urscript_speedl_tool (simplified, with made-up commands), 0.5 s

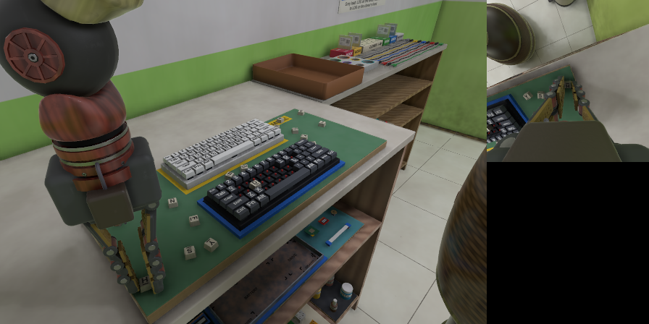R -140 319 237, 0 100 0, -92 0 -40, 16. Camera 364, -2 54 84, 100 3 0

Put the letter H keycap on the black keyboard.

speedl(in_tool([-0.004, -0.010, -0.032, 0.00, 0.01, -0.01]), a=5)
rq_move(230)
